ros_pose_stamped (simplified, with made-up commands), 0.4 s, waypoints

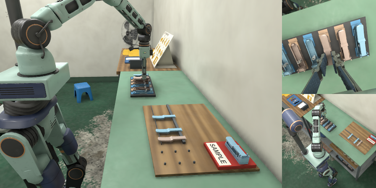R 479 427 67, 0 0 -100, 1 100 0, 17. Base. Camera 394 -793 435, 5 93 -38, 100 -5 0
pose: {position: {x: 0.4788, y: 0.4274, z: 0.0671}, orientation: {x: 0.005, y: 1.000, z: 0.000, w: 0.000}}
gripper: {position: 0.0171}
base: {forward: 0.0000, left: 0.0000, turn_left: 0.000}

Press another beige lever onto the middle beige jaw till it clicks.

pose: {position: {x: 0.4788, y: 0.4274, z: 0.0610}, orientation: {x: 0.001, y: 1.000, z: -0.004, w: 0.000}}
gripper: {position: 0.0001}
base: {forward: 0.0000, left: 0.0001, turn_left: 0.000}
